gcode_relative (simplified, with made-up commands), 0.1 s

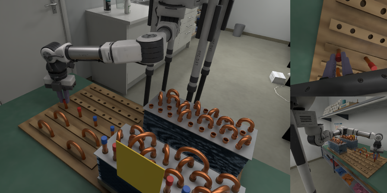R 746 -214 68, 0 0 -100, -51 86 0, 14. Base. Camera 1113 415 596, -69 -41 -59, -55 83 7

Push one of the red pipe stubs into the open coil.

G91 G1 X-0.6 Y4.7 Z11.7 A0.0 B0.0 C0.0 S0.0
